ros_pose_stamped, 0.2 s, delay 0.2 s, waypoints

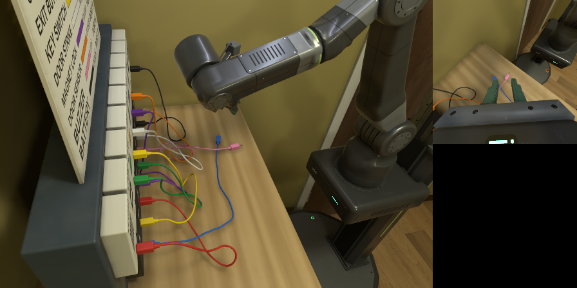R 506 -99 187, -46 -37 -81, -64 77 1, 28. Camera 746 486 643, -26 -69 -68, -96 29 7
pose: {position: {x: 0.5061, y: -0.0995, z: 0.1874}, orientation: {x: 0.323, y: -0.893, z: 0.099, w: 0.296}}
gripper: {position: 0.0276}

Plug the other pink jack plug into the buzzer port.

pose: {position: {x: 0.4974, y: -0.1282, z: 0.1174}, orientation: {x: 0.102, y: -0.944, z: 0.031, w: 0.313}}
